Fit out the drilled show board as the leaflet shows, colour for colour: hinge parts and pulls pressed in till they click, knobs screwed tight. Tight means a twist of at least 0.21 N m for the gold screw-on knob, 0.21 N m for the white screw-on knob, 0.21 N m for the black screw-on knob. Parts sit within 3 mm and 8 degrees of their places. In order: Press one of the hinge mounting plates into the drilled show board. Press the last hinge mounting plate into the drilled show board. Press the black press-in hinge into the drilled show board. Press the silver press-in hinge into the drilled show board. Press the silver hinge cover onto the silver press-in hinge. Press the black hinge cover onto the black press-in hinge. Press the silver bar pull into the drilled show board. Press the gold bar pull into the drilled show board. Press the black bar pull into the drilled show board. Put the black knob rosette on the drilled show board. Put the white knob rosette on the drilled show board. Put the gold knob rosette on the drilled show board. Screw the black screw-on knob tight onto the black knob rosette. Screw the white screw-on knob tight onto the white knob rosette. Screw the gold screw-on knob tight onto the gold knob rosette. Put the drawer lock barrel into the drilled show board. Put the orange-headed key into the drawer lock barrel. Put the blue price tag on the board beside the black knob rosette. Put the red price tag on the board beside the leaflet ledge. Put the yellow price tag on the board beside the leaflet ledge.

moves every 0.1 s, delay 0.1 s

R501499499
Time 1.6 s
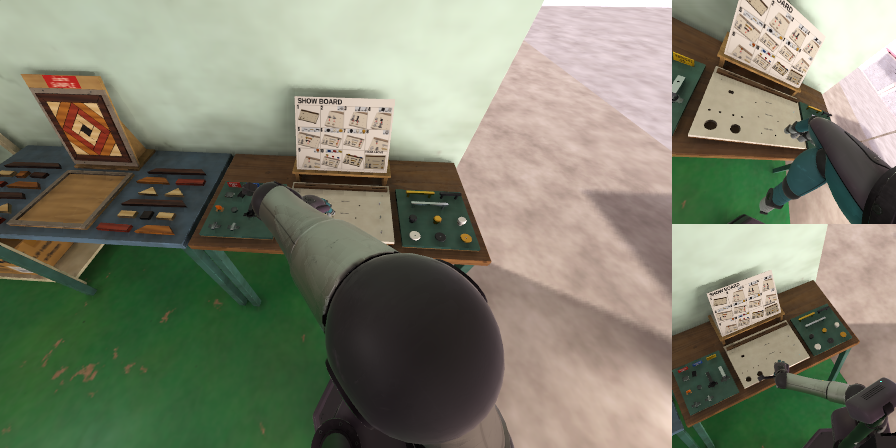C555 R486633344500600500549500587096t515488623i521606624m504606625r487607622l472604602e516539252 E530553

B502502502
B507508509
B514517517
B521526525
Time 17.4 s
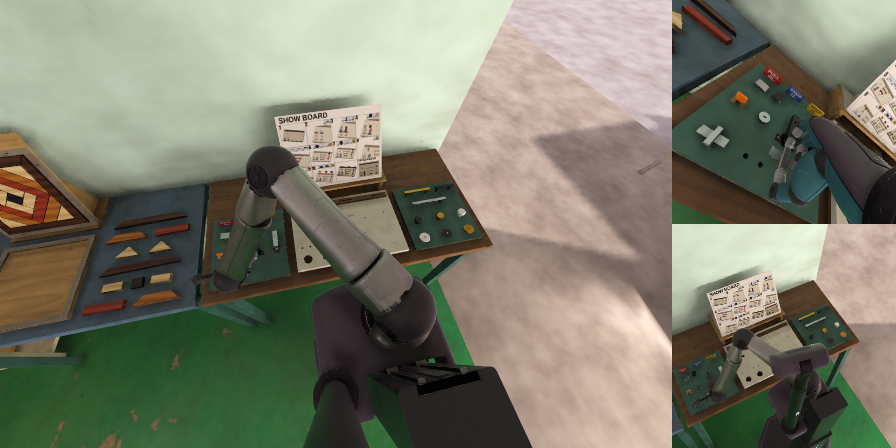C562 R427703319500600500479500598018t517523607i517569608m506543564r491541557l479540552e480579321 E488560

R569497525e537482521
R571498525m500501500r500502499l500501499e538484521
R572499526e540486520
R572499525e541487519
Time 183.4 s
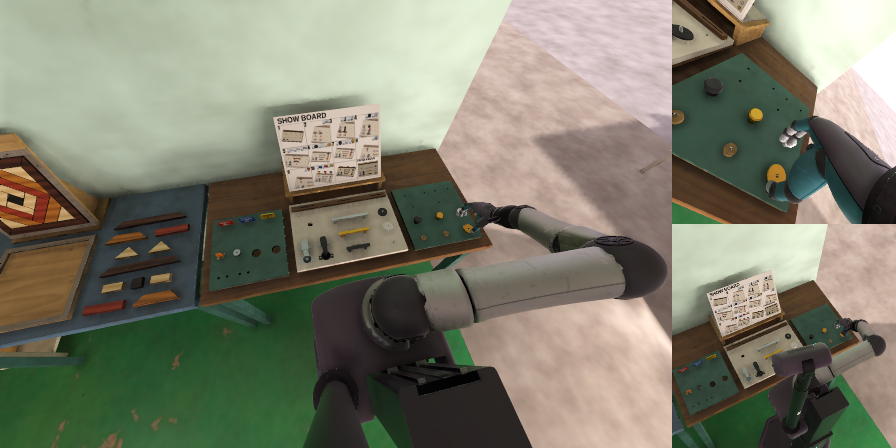C562 R640704364500600500479500598062t515508624i524585625m507586625r490540566l478539560e620596278 E488560

hold
hold
hold
hold
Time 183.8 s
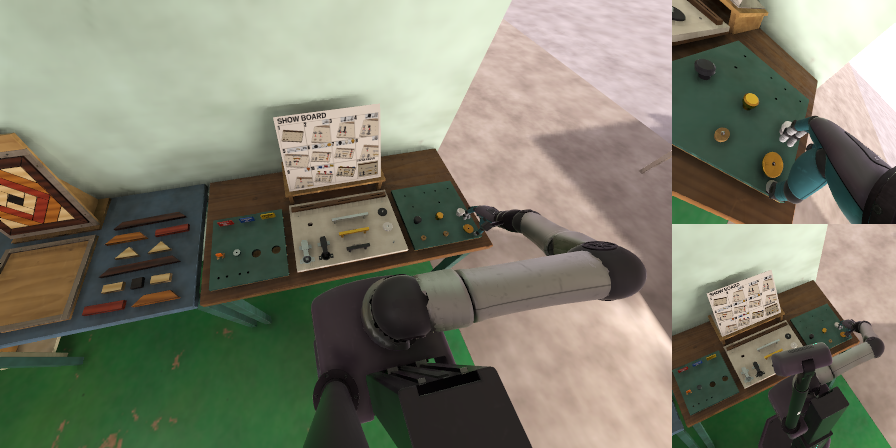C562 R644708364500600500479500598062t515508624i524585625m507586625r490540566l478539560e621599278 E488560

hold
R499506500t500506500i500495500m500495500
R500512500
R500516499i500495500m500495500
R499515499t500504500i500495500m500495500
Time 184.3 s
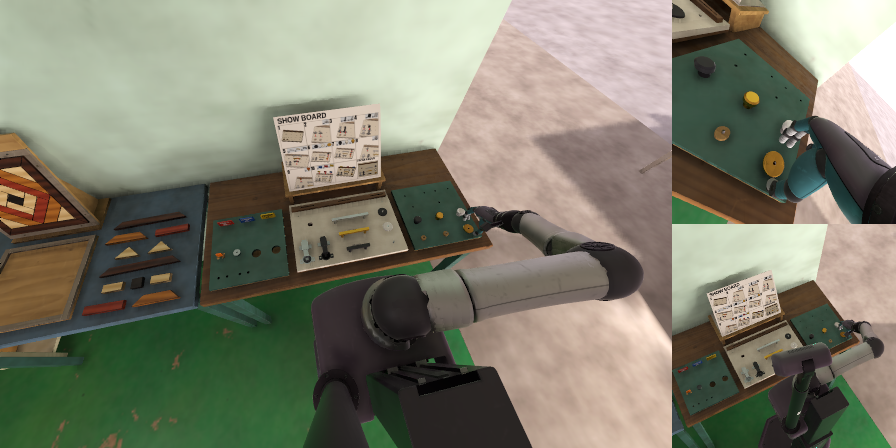C562 R644710364500600500479500598053t515513624i524581625m507582625r490540566l478539560e621602279 E488560

R499511499t500504500i500495500m500495500
R499507500t500504500i500495500m500495500
Rt500504500i500495500m500495500
Rt500504500i500495500m500495500
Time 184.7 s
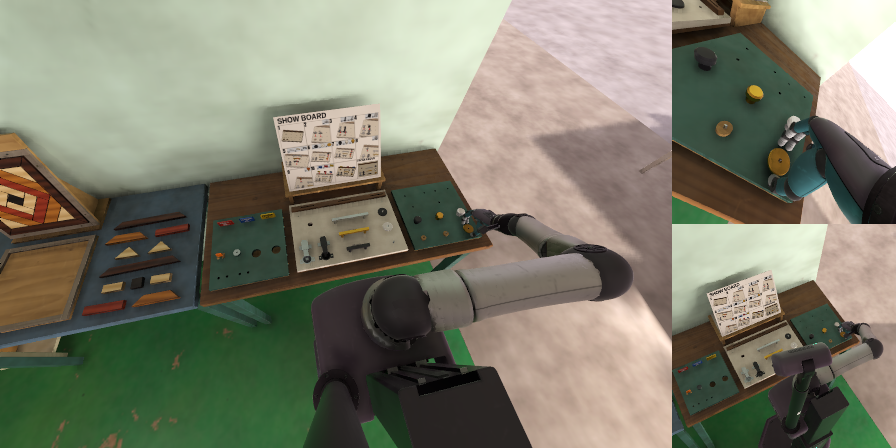C562 R644714364500600500479500598043t515517624i524575625m506576625r490540566l478539560e621604279 E488560

Ri500495500m500495500
Rt500504500i500495500m500495500
R499499499t500501500i500499500m499500500
Rt500505499i499498499m500499499r500500499l501500499
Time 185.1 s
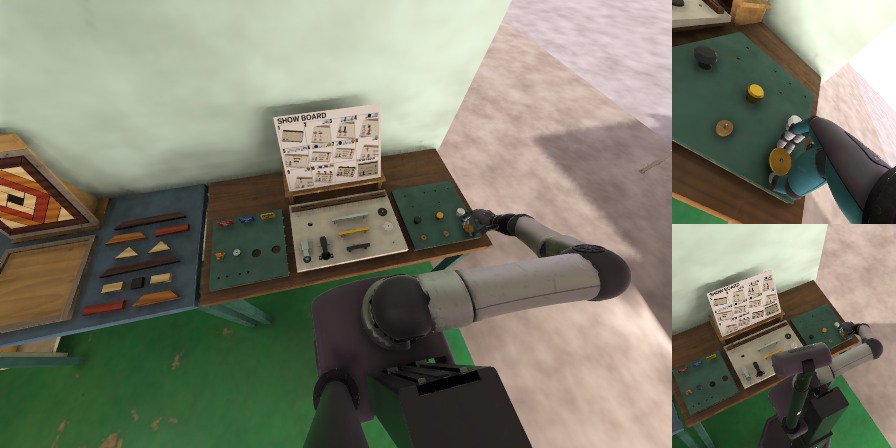C562 R644714364500600500479500598037t515519624i524571626m506571625r490540566l478539560e621604279 E488560

Rt501510499i499497499m500497499r500500497l501500497
Rt501512498i499495499m500495499
R499498499t501510498m500495499r500500497
R499494499t501511498i500493499m500493498r500500497l501500498
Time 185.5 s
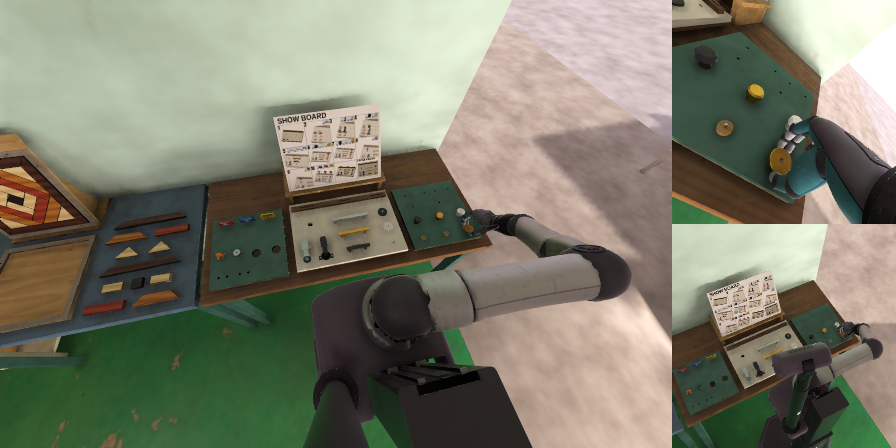C562 R644714364500600500479500598036t515521624i523571625m506572625r490540563l479539557e621604279 E488560

R499484499l501501498
R497473499r500500497l501501498
R491465498i499494499r500501497l500500498
R483462496
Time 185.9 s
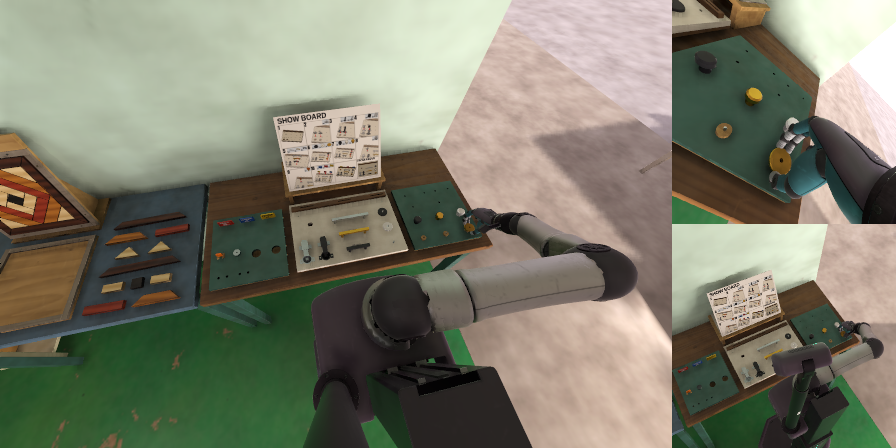C562 R644709363500600500479500598035t515521624i524570625m507571625r490540560l479540555e620598278 E488560

R470468494r500501497l500500498
R458477491
R445487488
R435493486r500501499l500501499
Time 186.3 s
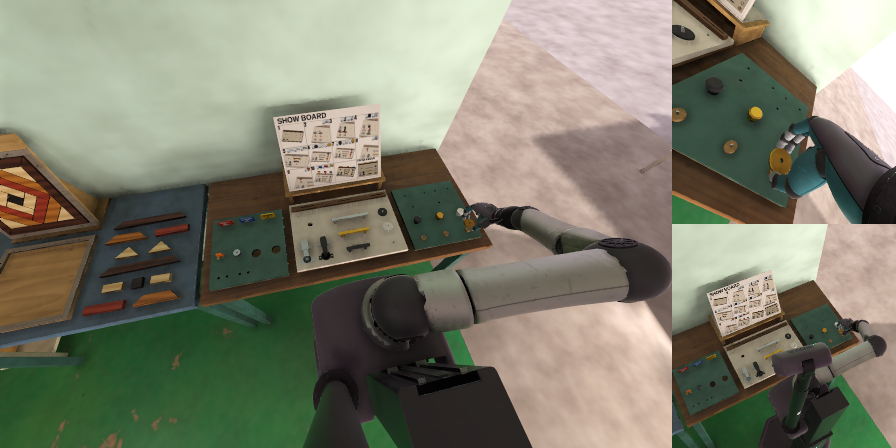C562 R634700362500600500479500598035t515521624i524570625m507571625r490541557l479540553e618587274 E488560

R429497485
R426499484
R426499484m500494499r500501499l500501499
R426499484
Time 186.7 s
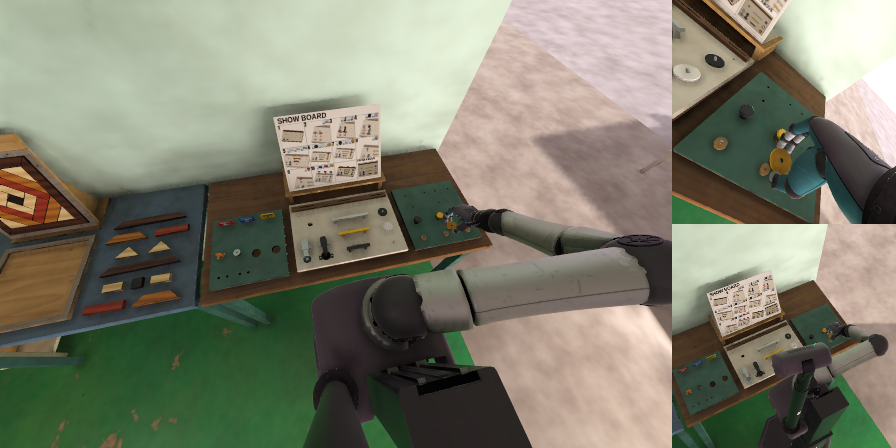C562 R612699357500600500479500598035t515521624i524570625m507571625r490542557l478541552e616580273 E488560

R426499484
R426500484
R426501484
R427503484
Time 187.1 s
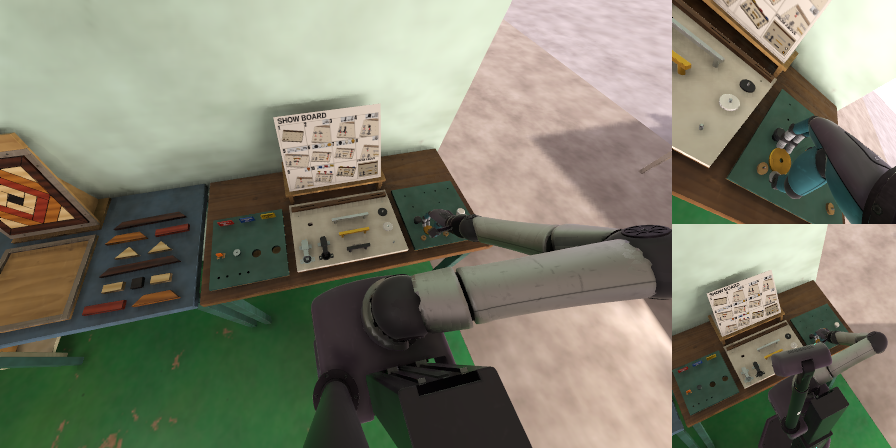C562 R589699352500600500479500598035t515521624i524570625m507571626r490542556l478542551e614576276 E488560

R433510485e500511525
R442516487e504522526
R456519489e506527522
R469517492e506525517
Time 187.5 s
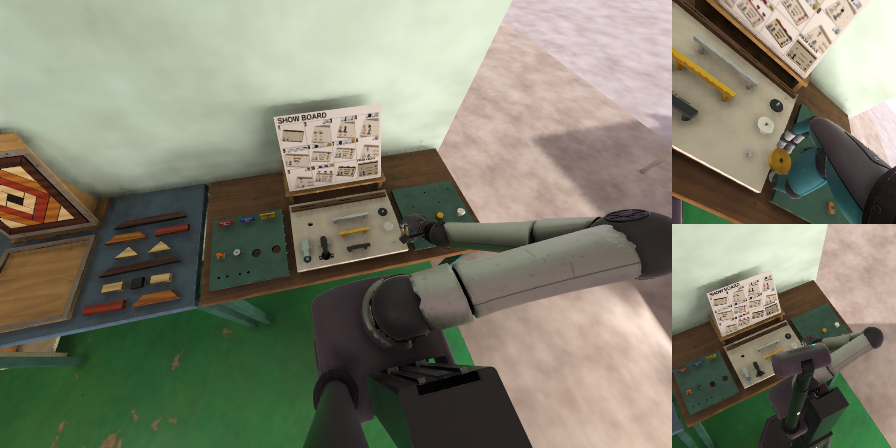C562 R568702348500600500479500598035t515521624i524570625m507571626r490542556l478542551e615581284 E488560

R482512495e504517511
Re502509506
R496502499
hold
